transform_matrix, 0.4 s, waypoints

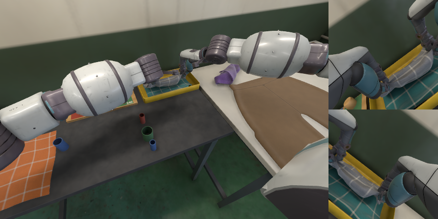R 732 -477 82, 25 0 -97, 97 0 25, 0, tips 21 46 153, 29 62 155, 6 60 153. L 766 -304 78, 27 -12 -95, -89 33 -30, 0, tips 24 -45 153, 29 -63 155, 7 -54 151. Head -32 49. Camera 219 -41 530, 56 -35 -75, -52 -85 0
right matrix: -0.003 0.968 0.250 0.732 1.000 0.003 -0.001 -0.477 -0.001 0.250 -0.968 0.082; gripper: 0.000; thumb: 0.021 0.046 0.153; index: 0.029 0.062 0.155; middle: 0.006 0.060 0.153
left matrix: -0.353 -0.895 0.273 0.766 -0.935 0.332 -0.121 -0.304 0.017 -0.298 -0.954 0.078; gripper: 0.000; thumb: 0.024 -0.045 0.153; index: 0.029 -0.063 0.155; middle: 0.007 -0.054 0.151
head: -0.550 0.849

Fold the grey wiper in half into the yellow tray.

right matrix: -0.001 0.983 0.184 0.715 1.000 0.001 0.003 -0.473 0.003 0.184 -0.983 0.066; thumb: 0.025 0.076 0.141; index: 0.029 0.040 0.145; middle: 0.007 0.054 0.150
left matrix: -0.353 -0.912 0.212 0.749 -0.936 0.341 -0.091 -0.300 0.010 -0.230 -0.973 0.063; thumb: 0.025 -0.074 0.141; index: 0.028 -0.041 0.145; middle: 0.007 -0.051 0.149
head: -0.545 0.849
